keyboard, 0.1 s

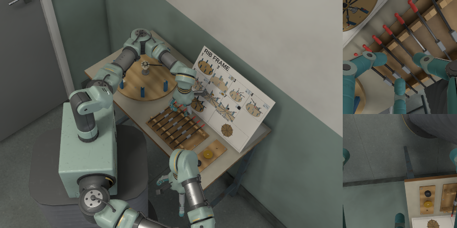R 87 1366 576, 0 100 0, -9 0 100, 142, tips 0 -82 147, 71 41 147, -71 41 147. L 113 1488 1030, 0 100 0, 52 0 -85, 43, tips 0 30 147, 26 -15 147, -25 -15 146. Base. Camera 1592, 4 83 56, 100 -4 0

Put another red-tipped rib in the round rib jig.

L> d6 f7 s21 q2 x1
